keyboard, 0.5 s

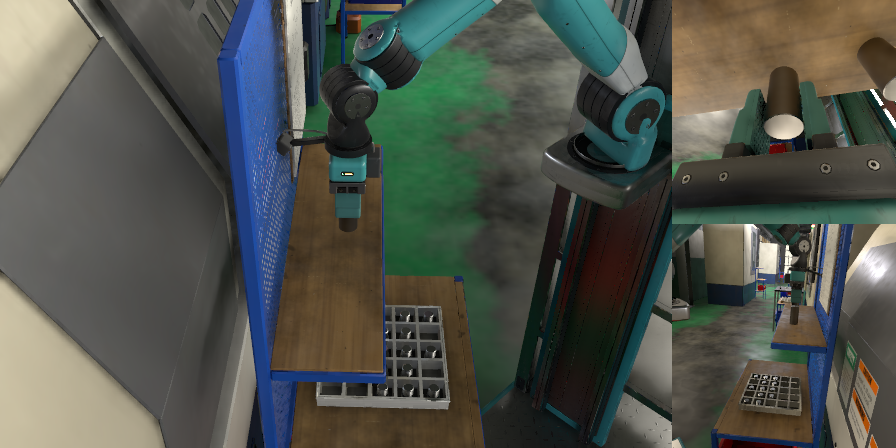R 10 685 917, 0 100 0, 4 0 100, 30. Camera 1101, -1 62 78, 100 1 0

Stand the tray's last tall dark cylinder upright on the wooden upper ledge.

> f24 x30
